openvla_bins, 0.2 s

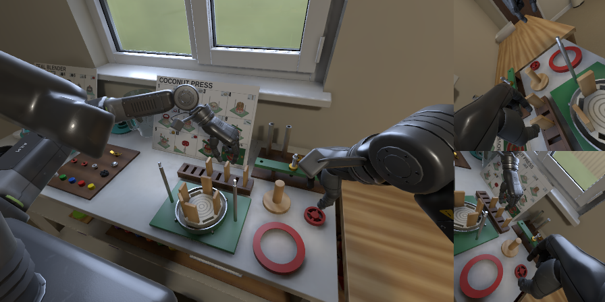R 178 83 409, 3 77 64, -10 -63 77, 21, tips 15 22 124, 15 72 125, 6 43 74, -10 40 66, -21 39 60. L -1 27 646, 8 78 62, -95 -13 28, 14, tips 15 -26 124, 15 -67 126, 7 -44 74, -10 -40 66, -21 -39 59. Base. Camera 1288, -4 -77 -64

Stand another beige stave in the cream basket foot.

128 128 128 128 128 128 57 128 128 128 128 128 128 128 128 128 128 128 128 128 128 128 128 129 129 128 128 128 37 128 128 128 128 128 128 128 128 128 128 128 128 128 128 128 128 128 128
